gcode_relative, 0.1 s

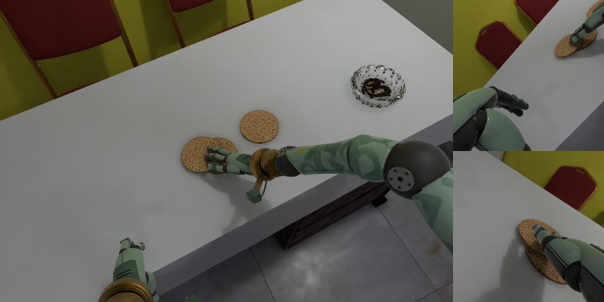R 522 -19 757, -5 32 -95, 97 22 2, 27, tips 47 87 62, 22 120 81, 4 134 79. L 388 197 887, 0 0 -100, -100 0 0, 81, tips 13 10 103, 18 -89 104, 3 -90 105. Camera 245 88 1420, 47 -18 -87, -46 -89 -6

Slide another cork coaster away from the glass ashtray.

T1 G91 G1 X0.6 Y3.8 Z-0.2 A0.0 B0.0 C0.0 S12.0
T1 M100 (middle) -0.1 -2.5 2.3
T2 G91 G1 X0.0 Y-0.1 Z0.0
